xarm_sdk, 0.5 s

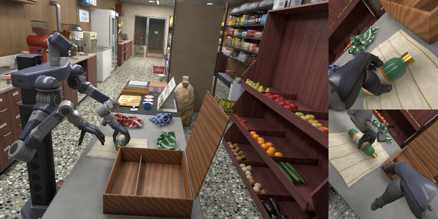R 326 -289 131, 0 0 -100, 94 34 0, 96, tips 15 -12 123, 21 106 124, 4 106 125, -13 107 122, -28 104 102. L 460 -95 34, 0 0 -100, -100 0 0, 47, tips 15 -11 124, 20 -73 125, 4 -73 126, -13 -74 122, -27 -85 110. Base. Camera 665 -1398 745, 4 94 -33, 100 -1 8
right.set_servo_cartesian([326.5, -288.9, 131.4, 179.9, -0.1, 110.0])
right.set_gripper_position(850)
right.move_thumb(14.9, -12.0, 123.1)
right.move_index(21.1, 105.6, 124.2)
right.move_middle(3.9, 106.3, 125.3)
right.move_ring(-12.5, 106.7, 121.6)
right.move_little(-28.1, 104.4, 102.2)
left.set_servo_cartesian([459.8, -95.1, 34.0, 180.0, 0.3, -89.8])
left.set_gripper_position(417)
left.move_thumb(15.1, -11.0, 124.2)
left.move_index(20.5, -72.9, 125.2)
left.move_middle(4.1, -73.3, 125.8)
left.move_ring(-12.7, -74.3, 121.6)
left.move_little(-26.8, -85.0, 110.3)
base.move(0.0, 0.0, 0.0)

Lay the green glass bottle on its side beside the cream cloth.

right.set_servo_cartesian([326.3, -288.9, 131.5, 179.8, -0.1, 110.0])
left.set_servo_cartesian([459.4, -95.4, 32.4, 180.0, -0.2, -89.8])
left.set_gripper_position(294)
left.move_thumb(14.9, -19.9, 123.1)
left.move_index(20.4, -67.9, 124.2)
left.move_middle(4.1, -70.2, 124.7)
left.move_ring(-12.6, -73.3, 121.5)
left.move_little(-26.9, -86.2, 110.3)
base.move(0.0, 0.1, 0.0)
